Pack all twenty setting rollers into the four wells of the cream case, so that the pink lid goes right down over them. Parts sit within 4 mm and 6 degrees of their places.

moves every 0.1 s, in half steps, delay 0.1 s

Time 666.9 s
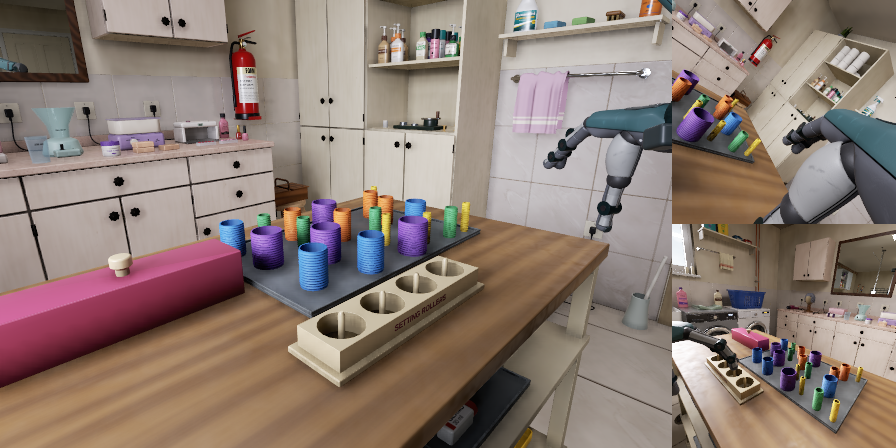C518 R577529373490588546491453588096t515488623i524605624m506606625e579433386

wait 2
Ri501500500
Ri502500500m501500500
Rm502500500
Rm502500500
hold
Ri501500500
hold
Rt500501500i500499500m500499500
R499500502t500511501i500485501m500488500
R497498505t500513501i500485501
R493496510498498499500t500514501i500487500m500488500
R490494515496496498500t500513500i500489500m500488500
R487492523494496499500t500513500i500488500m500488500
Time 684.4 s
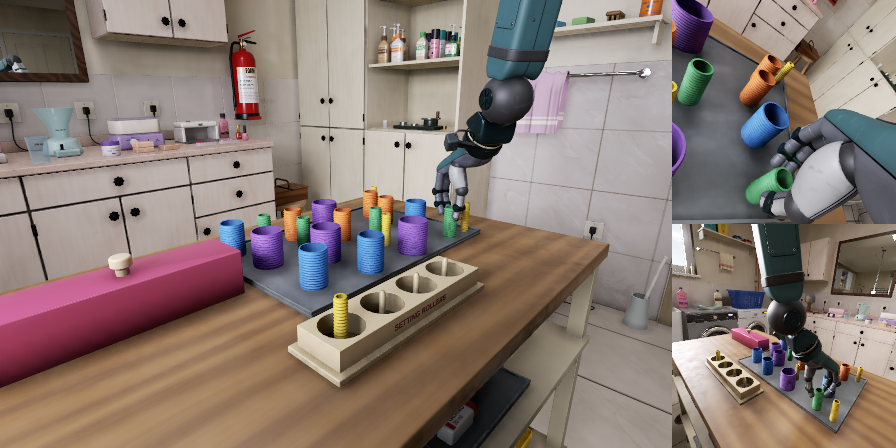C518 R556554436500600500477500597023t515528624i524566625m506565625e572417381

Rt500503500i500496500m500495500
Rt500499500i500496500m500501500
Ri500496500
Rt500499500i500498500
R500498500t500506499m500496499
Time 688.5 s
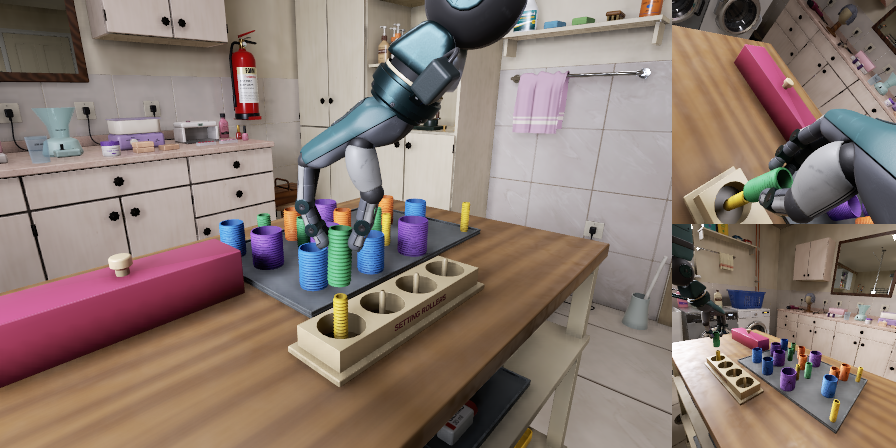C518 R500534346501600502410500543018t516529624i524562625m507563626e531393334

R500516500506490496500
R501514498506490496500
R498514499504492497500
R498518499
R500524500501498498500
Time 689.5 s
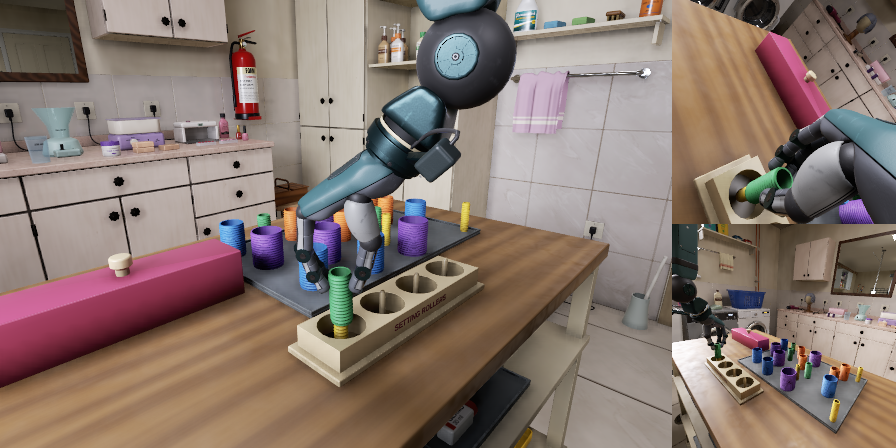C518 R500548346504600506407502536018t515529624i524562625m506562625e523407337

R500532500
R500520500t499504499m500497499
R502510501t500502500i500499500m500498499
R500504500t500499500i500501500m500501500
R500502500t500497500i500503500m500503500
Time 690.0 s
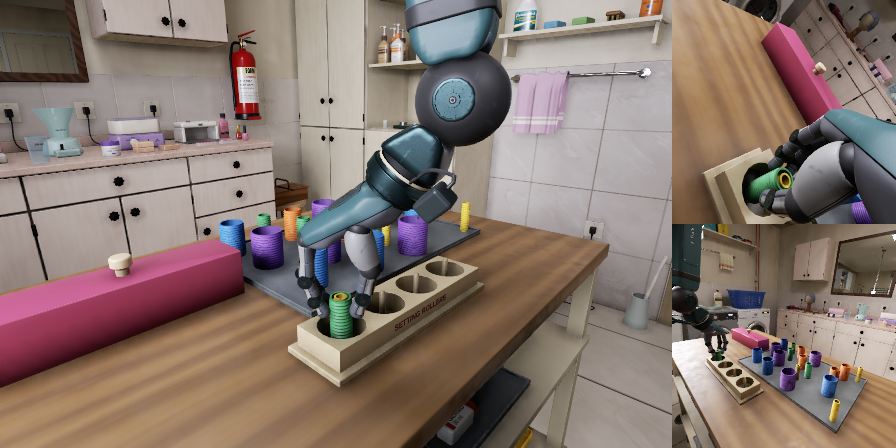C518 R500553346504600506407501536020t515528625i524562626m506563626e521412338

Rt500495500i500506500m500505500
Rt500494500i500508500m500507500
Rt500497500
hold
hold
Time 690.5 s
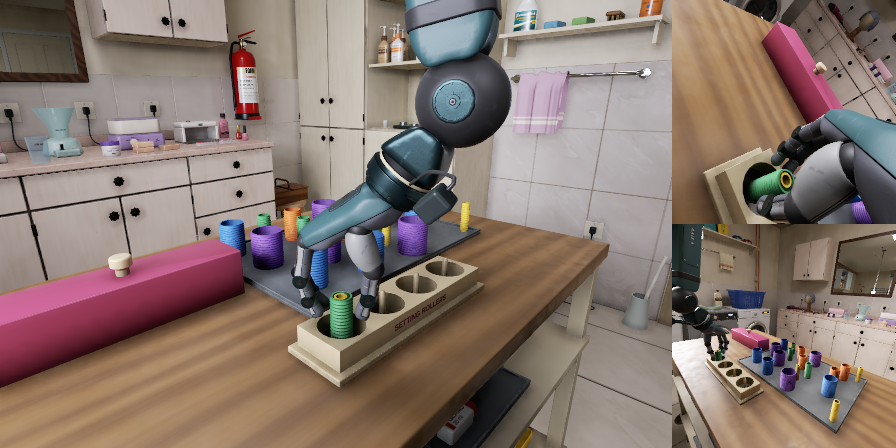C518 R500553346504600506407501536034t515523625i524571626m506571626e521412338

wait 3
R500486500
R500470500t500496500i500504500m500504500
R502450505500502500500
R502440519500506500500
R502450552499514502500
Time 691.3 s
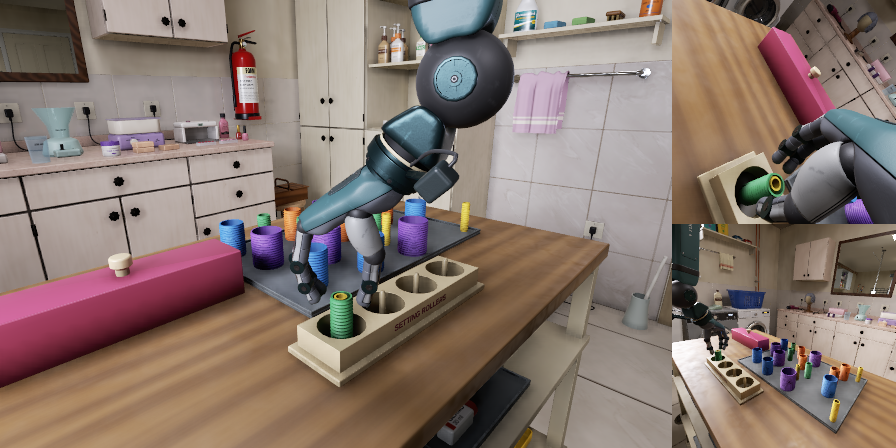C518 R500546347504600506407501537040t515519625i524575626m506575626e526403337

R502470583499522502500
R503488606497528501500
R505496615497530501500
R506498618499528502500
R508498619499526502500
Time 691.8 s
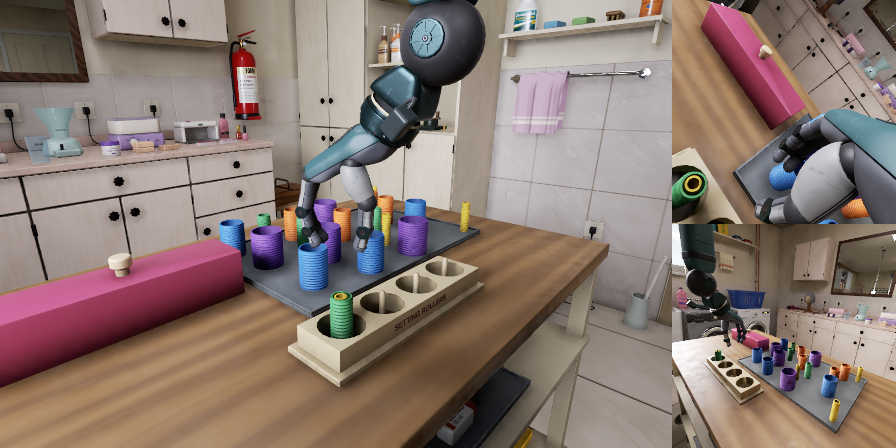C518 R501540370504600504417501556041t515519625i524575626m506575626e535400348

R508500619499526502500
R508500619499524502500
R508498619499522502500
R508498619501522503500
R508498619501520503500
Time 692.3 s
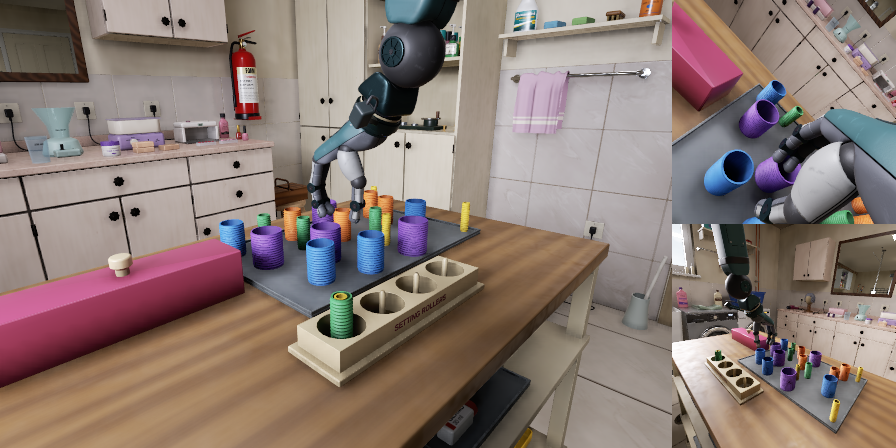C518 R501540399503600501431501572041t515519625i524575626m506575626e543405360

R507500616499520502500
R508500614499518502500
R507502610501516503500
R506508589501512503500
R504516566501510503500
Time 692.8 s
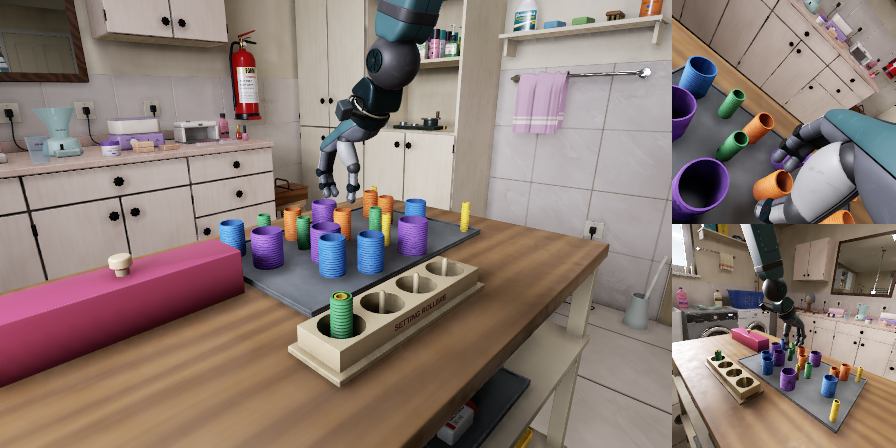C518 R502541428501600500443500582041t515519625i524575626m506575626e547414369

R502516537
R503512512
R504506502
hold
hold
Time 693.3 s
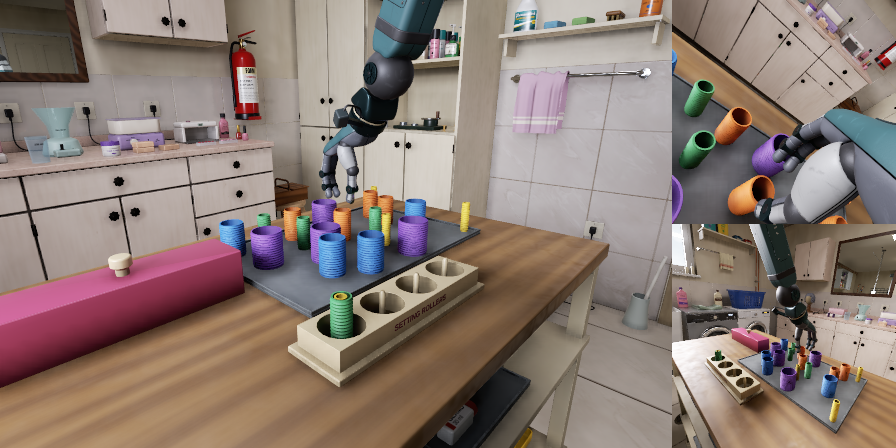C518 R503544435500600500446500584041t515519625i524575626m506575626e548418371

hold
R500508500
R500518500
R501528498
R501532498
R501534498
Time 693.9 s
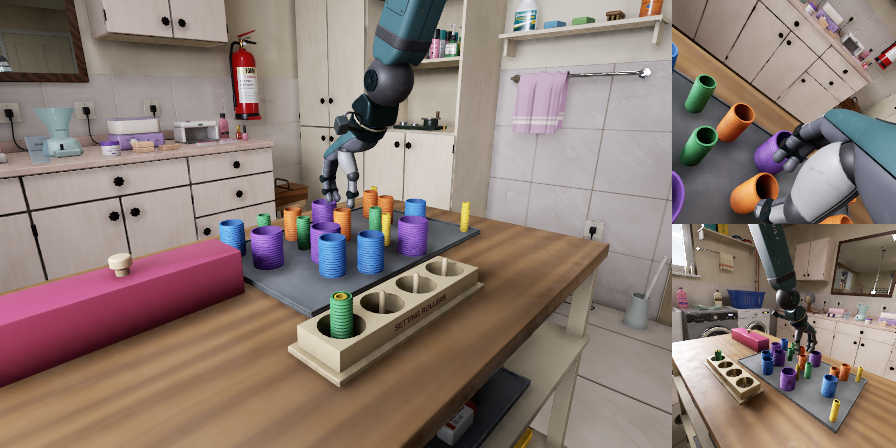C518 R503548435500600500446500584041t515519625i524575626m506575626e547422372

R500530500t500507500i499494500m500494500
R500522500
R500512500t500506500i500494500m500494500
R500504500t500505500i500494500m500494500
Rt501500500i500494500m500499500
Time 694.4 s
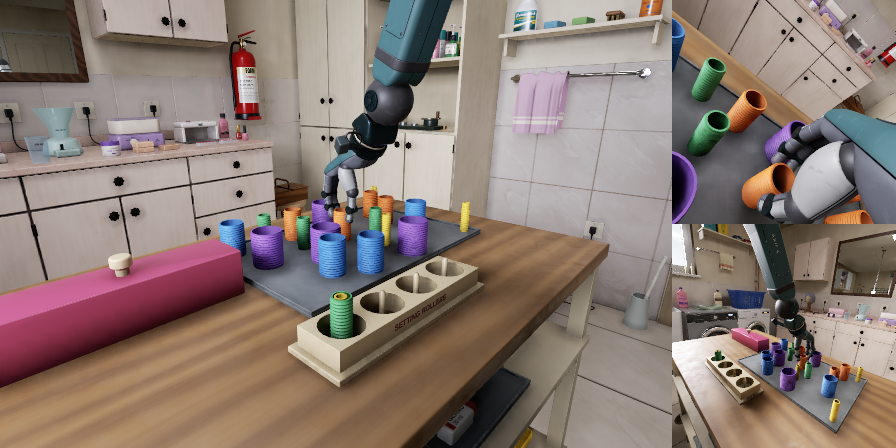C518 R503553435500600500446500584030t515524625i524569626m506570626e547426373

Rt500501500i500499500m500498499
Rt501506498i500498499m500496498
Rt501510498i500498499
Ri499497499m500496499
R500498500
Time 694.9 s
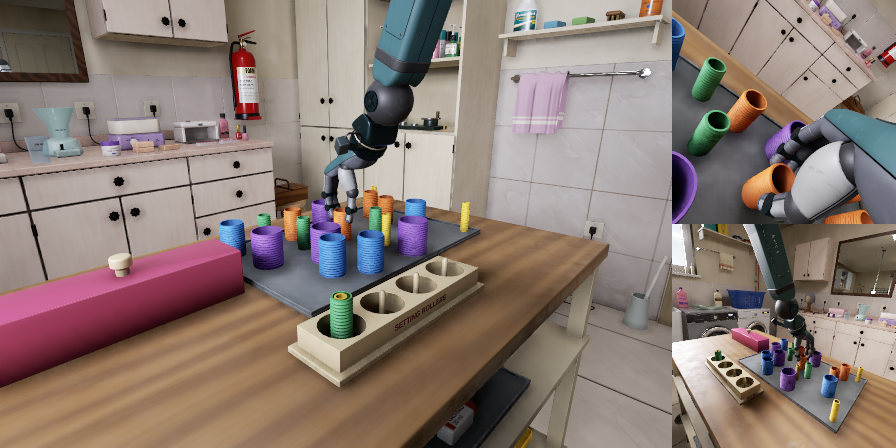C518 R503554434500600500446500584028t515525624i524567626m506569626e547426373

R500490500t500508498i499496499m500495499
R500478500
R500456500
R500436496t500509498
R500424482500498500500m500495498
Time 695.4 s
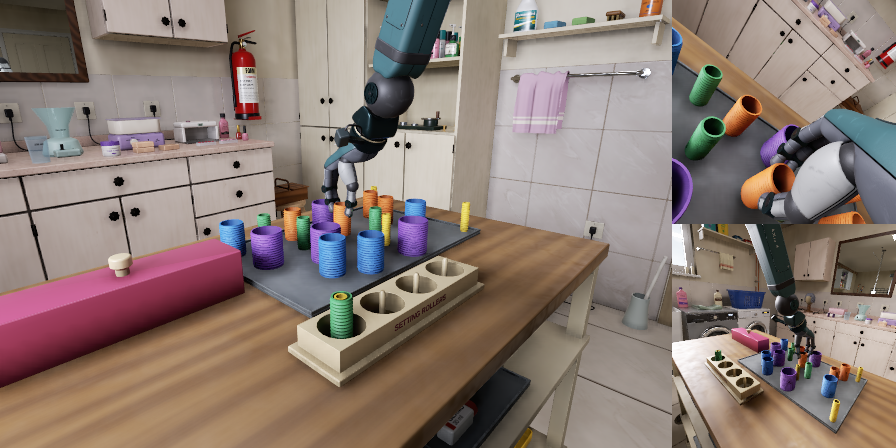C518 R503549434500600500446500584028t515525624i524567625m506569626e547422372

R500424462500496500500
R497438437498494499500
R496454416498490499500
R494476400498488499500
R494488391500486500500
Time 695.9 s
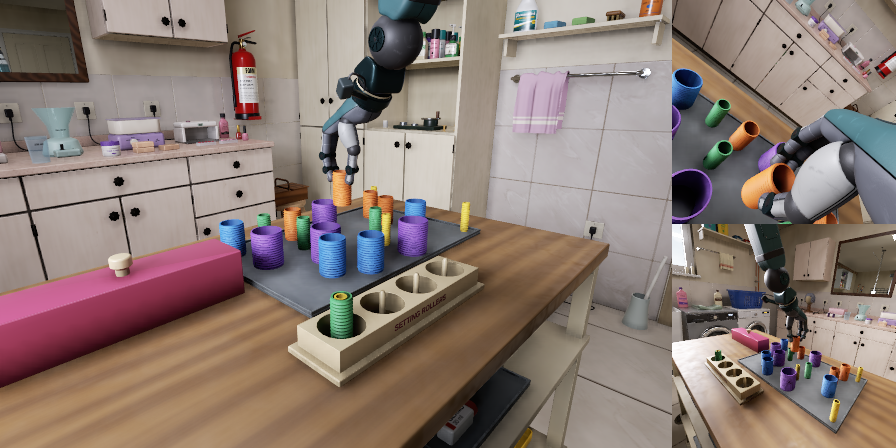C518 R503531420500600501441499581027t515525624i524567625m506569626e548401362

R496498387498484499500
R495500385498484499500
R493502384498484499500
R493500384500482500500
R493502384498480499500
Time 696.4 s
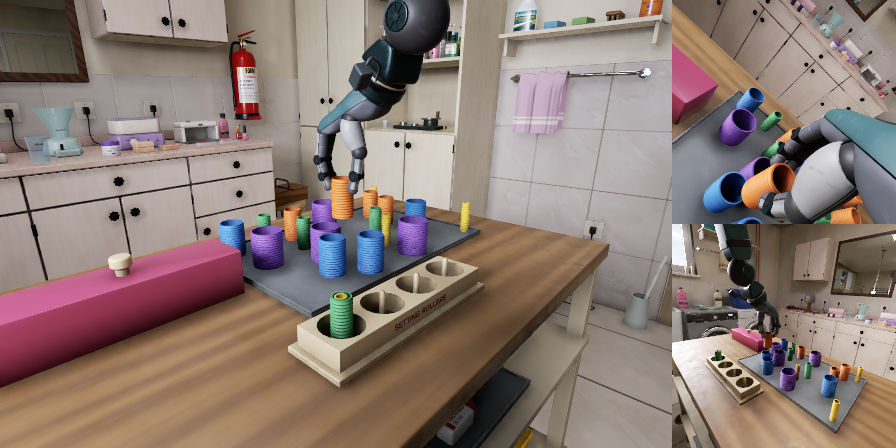C518 R502531391500600501431500572027t515525624i524567625m506569626e544394351

R493500384498480499500
R493502384498478499500
R492500386500476500500
R493502388500476500500
R492502396498478499500
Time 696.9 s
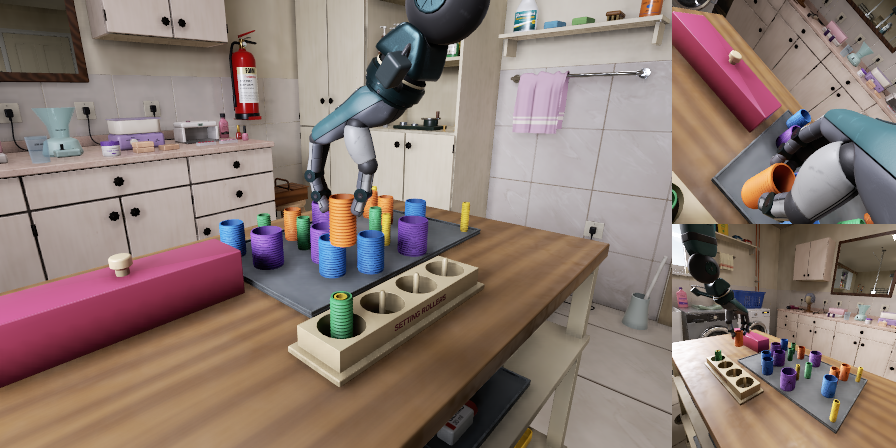C518 R502531362500600501418499557027t515525624i524567625m506569626e537391340

R493506417498482499500
R495508440498486499500
R497510465
R497508483
R498506495499500502500
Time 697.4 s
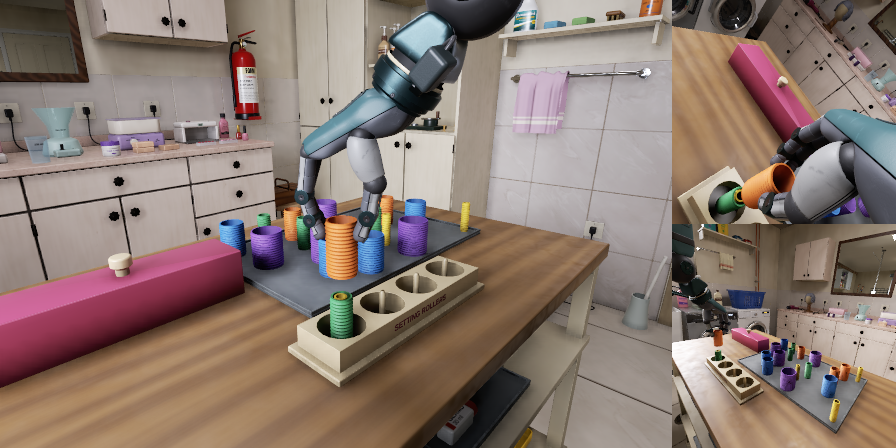C518 R501532347501600500411500546027t515525624i524567625m506569626e533391334

hold
hold
hold
R498508499500498500500
R498518499
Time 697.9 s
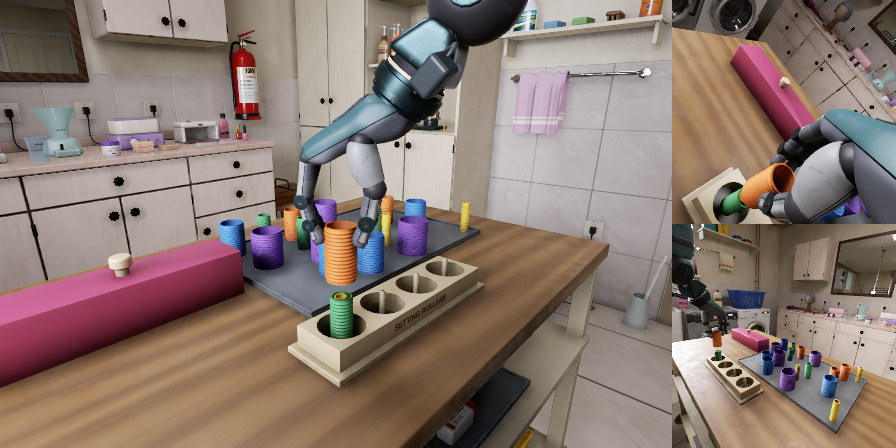C518 R501533346500600500411500546027t515525624i524567625m506569626e532393334

R498524499500498500500
R501528498500498500500
R500526500
R500526500
R500534500
